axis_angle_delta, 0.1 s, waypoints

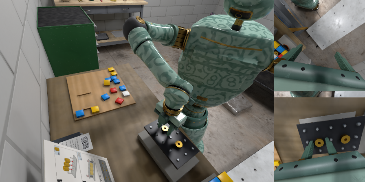R 508 -145 119, 0 0 -100, 45 89 0, 39. L 506 356 257, 0 0 -100, 0 100 0, 110. Base. Camera 882 -148 625, -70 -25 -67, -40 91 7

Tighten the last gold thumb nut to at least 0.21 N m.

right position: 0.0 0.0 0.0; rotation: 0.00 0.00 1.00 27.8
left position: 0.0 0.0 0.0; rotation: -0.98 0.03 0.19 0.1
base: 0.0 0.0 0.0
